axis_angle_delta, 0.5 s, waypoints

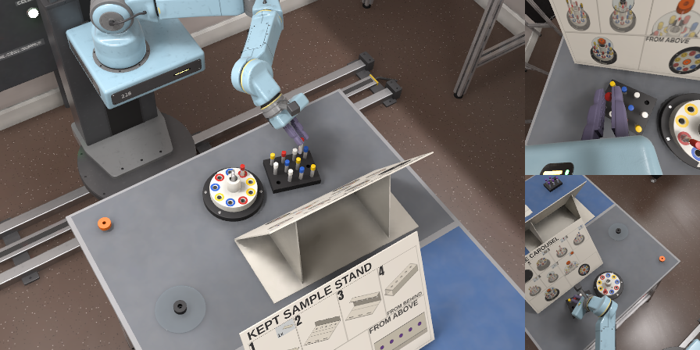R 680 212 142, 76 26 -60, 33 -94 0, 10. Camera 1476 -425 1445, -47 32 -82, 52 85 3

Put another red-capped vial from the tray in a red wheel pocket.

position: -4.3 -12.8 1.0; rotation: 0.01 0.01 -1.00 11.0; gripper: 0.0
